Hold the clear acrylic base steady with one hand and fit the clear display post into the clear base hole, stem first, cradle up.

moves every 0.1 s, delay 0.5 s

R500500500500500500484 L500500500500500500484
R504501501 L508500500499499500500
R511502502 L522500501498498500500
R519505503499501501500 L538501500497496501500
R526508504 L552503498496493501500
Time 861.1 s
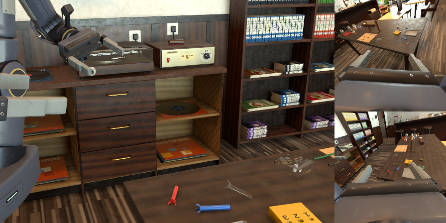C519 R458533372574519565565506424110e354472342 L459546496577534447437529428110e402468477

R528510506499502501500 L557505495495492500500
R527512508499502501500 L559507490495491500500
R525514509498502501500 L557509485495490501500
R525516510498502501500 L555511480494489501500
R523517512498502501500 L553512477494489501500
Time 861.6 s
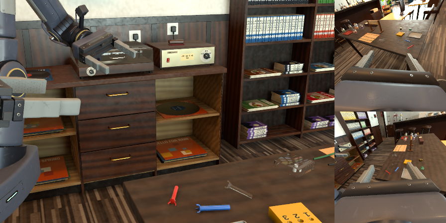C519 R464534373574520564565506424094e360472340 L471547496579533449440526424094e402468480

R521518512498503502500 L551514475494488501500
R519518513499503502500 L548515474495488501500
R518518513499502501500 L545516474495488502500
R514515510498502501500 L536514478496489502500e534518514
R508510506 L522510484498492502500e524513507
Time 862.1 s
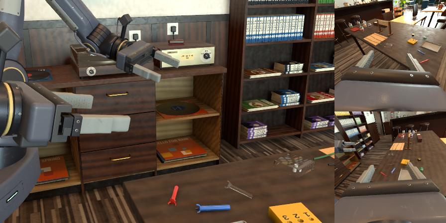C519 R479542378575524561562505422094e378473335 L503552488587529460454516413094e407472492

R503505503 L512505491499495501500
R502504503500501500500 L509503494499496501500
R503504503 L510504494500496501500
R503504503499501501500 L510505493500496501500
R504504503 L510504493499496501500
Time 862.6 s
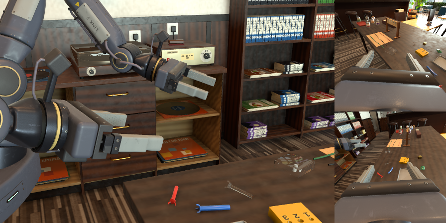C519 R490552385577528557558504419094e394476334 L527560475592529475472507404094e424482504

R503504503 L509505493499497501500e516500485
R503505503 L510505493499497501500e518493469
R503504502 L509505493499496501500e519491459
R503503503499501500500 L508504495499496501500e517491453
R502503503 L508504495499496502500e515493450
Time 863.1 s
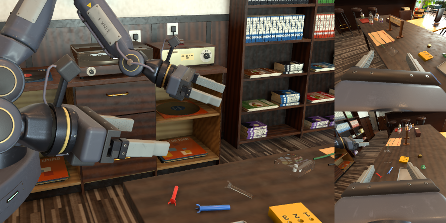C519 R492554386578529556557504418094e398477335 L533563471593531482480505402094e432485503

R502504503 L509503495500496502500e514496446
R503504502500501501500 L509503495500496501500e513500445
R503504503 L508502495500496501500e511503445
R502504503 L508503496500495501500e509507449
R502504502499500500500 L509503495500495501500e508510451
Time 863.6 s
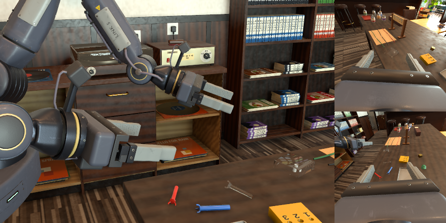C519 R494557388578530555556504418094e403479336 L539566468594533487486502401094e441482486

R503504502 L509503495499496502500e507513454
R503504503499501501500 L509504495499496502500e507516454
R506507506499502501500 L516509492499492504500e508528437
R509511508499502501500 L523513488499487506500e507538431
R511514509498502501500 L528515485499484508500e505538445
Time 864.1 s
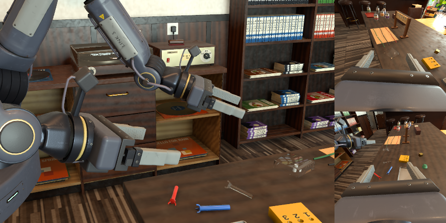C519 R496560390578531554556504417094e406480337 L544569465593536494493501400094e447482458

R513516511498503502500 L528519486497481511500e508531470
R515520513498503502500 L528523487496478514500
R517522513497504502500 L526525490496476515500e524516514
R517523513496504503500 L521523492495477515500e531514530
R515521512496504503500 L515517497494478513500e531515535
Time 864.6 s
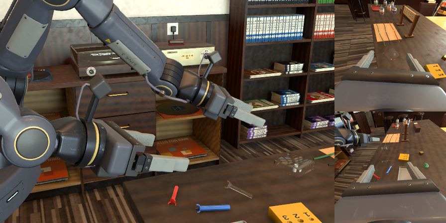C519 R500564392579533551554503416094e412481340 L554574460590543508509499400094e450494428

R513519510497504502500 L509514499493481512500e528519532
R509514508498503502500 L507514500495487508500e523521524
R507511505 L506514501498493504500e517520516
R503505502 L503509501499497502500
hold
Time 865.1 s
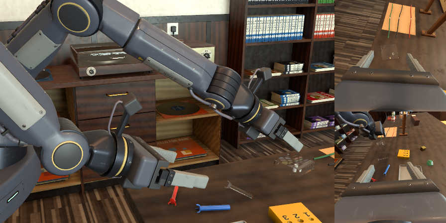C519 R509576399580540544548501412094e424487351 L568586454566566536548499412094e460506427

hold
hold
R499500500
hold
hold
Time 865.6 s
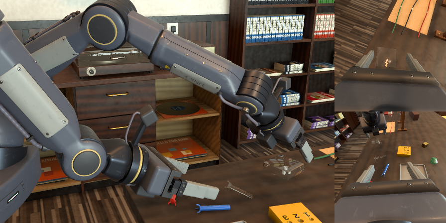C519 R514582402581543541545500411094e430491358 L572593454552575542563500422094e470515438

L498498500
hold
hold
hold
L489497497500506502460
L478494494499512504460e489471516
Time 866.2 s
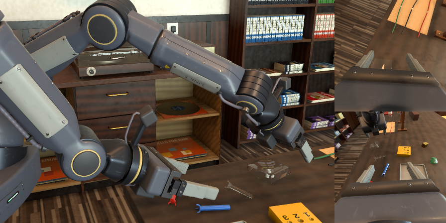C519 R514583402581543541545500411094e430491358 L571593454552575542563500422094e470515438

L468491491498518505460e484460530
L463491489497523506500
L463492488497525506460
L464493488498526506469
L468495489498527504500
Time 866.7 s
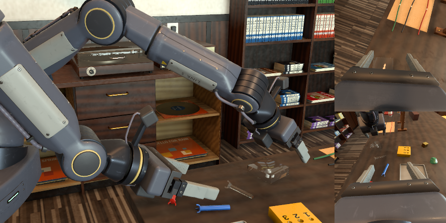C519 R514583402581543541545500411094e430491358 L568592453553576539558502419094e469512439

L471496489498526503500
L474498490497526501500
L478499490497526500500
R499499500 L480500490498526499500
L483501490498526497500
